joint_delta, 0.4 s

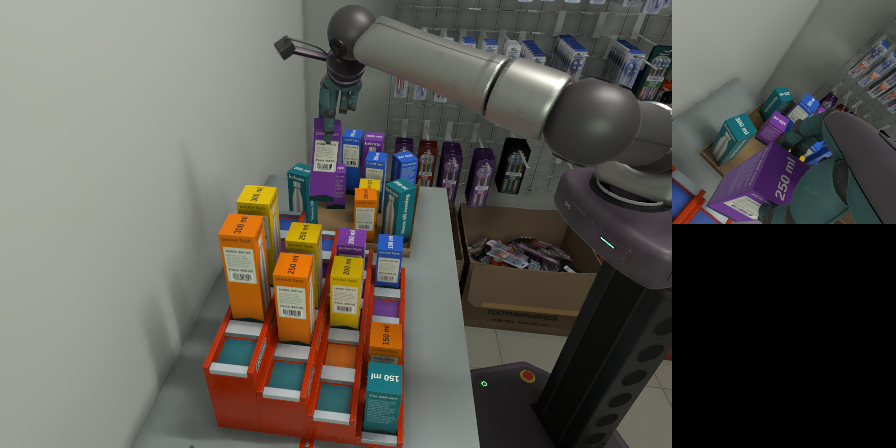R joints -30 70 -94 78 46 69 53, 591 -217 355, 9 -2 -100, -14 -99 1, 47, tips 15 12 125, 23 74 125, 6 74 126, -10 42 56, -22 42 51. Torso joints 798. Base. Camera 731 596 721, -16 -80 -59, -98 18 1

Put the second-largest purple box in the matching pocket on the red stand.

R419574501460503586695485t501520497i499490498m500489497r500500500l501500500 B500500500
